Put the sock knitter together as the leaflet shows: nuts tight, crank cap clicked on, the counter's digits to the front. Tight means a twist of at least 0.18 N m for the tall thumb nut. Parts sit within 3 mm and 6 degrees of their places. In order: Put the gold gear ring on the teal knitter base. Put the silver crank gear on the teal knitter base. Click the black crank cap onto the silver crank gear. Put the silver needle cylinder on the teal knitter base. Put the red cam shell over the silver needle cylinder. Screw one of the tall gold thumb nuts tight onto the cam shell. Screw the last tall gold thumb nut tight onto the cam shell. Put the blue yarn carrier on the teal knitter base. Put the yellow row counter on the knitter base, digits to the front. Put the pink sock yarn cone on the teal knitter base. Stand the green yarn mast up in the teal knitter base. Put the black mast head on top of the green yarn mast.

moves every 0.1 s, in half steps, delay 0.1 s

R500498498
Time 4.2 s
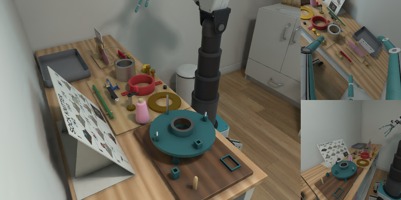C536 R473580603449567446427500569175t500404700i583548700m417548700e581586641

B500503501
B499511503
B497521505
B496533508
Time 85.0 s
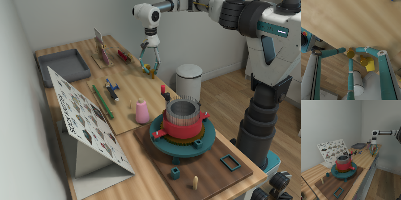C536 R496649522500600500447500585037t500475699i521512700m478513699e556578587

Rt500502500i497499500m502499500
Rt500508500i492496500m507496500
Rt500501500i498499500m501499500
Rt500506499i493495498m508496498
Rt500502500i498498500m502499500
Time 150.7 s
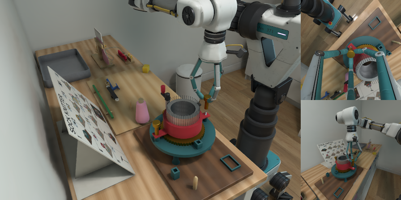C536 R542617411500600500425500433020t500484698i514509699m486508699e492547483

hold
R504500499
hold
hold
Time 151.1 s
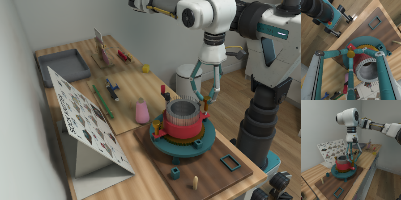C536 R542618410500600500425500434020t500484698i514509699m486508699e492548483

hold
R504504499
R506512499500500502500
R504516499
R504516499
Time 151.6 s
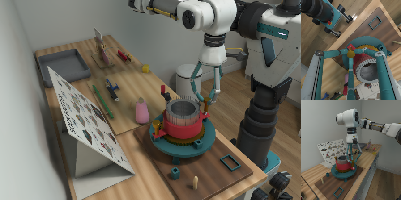C536 R543619410499600500425500434020t500484698i514509699m486508699e492548482

R502512500
R502512500
hold
hold
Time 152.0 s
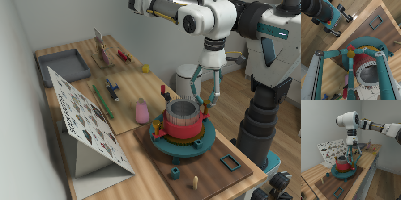C536 R543622410499600500425500434020t500484698i514509699m486508699e491550482

hold
R504500501497506505500
R506500501494510510500
R507500503489518515500
R509500502488524519500t500513496
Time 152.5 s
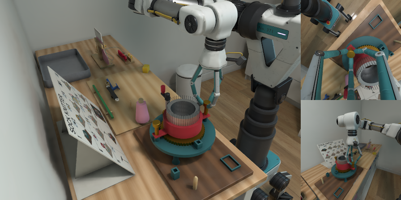C536 R543622410496600498423496436020t500484698i514509699m486509699e492548481

R509500502486526520500
R508500500486526520500
R506500501490522517500i477488491m521486491
R506500499491524513500
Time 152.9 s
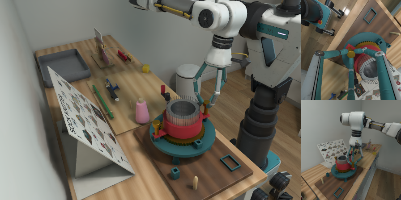C536 R543622410484598492416482449020t500485698i514509699m486510699e493543479

R504500499489550505500e507482494
R502500500481584496500
R502500500477612491500t500512497i477488490m522485489
R502500500475622490500e502488508
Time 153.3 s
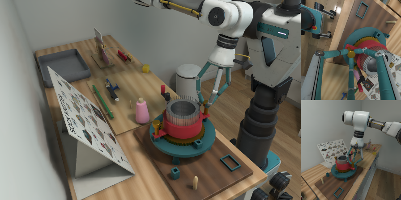C536 R543622410480597490404478482020t500485697i514509700m486510699e495541478

R501500498474624488500
R502500500472624488500i477489490m520486491
R502500500472626488500e503488512
R502500500475626490500
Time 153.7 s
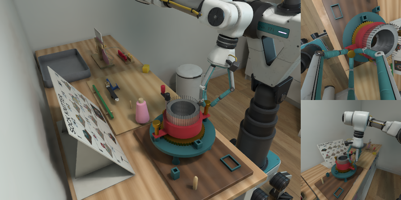C536 R543622410480598490417489554020t500484698i515509700m487510698e495539479

R501500498475626490500i475489489
R501500498474624488500e504488509
R501500498474624488500i475490489m518486492
R502500500474624488500
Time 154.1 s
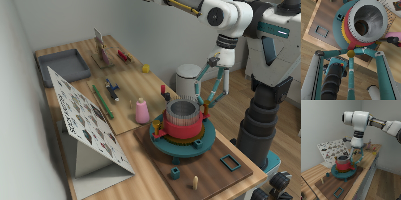C536 R543622410481598491475505597020t500483699i515508700m488509698e496536480

R501500498474626488500e505484511
R501498498475626490500
R501498498475626490500t500515495i476492490m517487493
R501500498475624490500
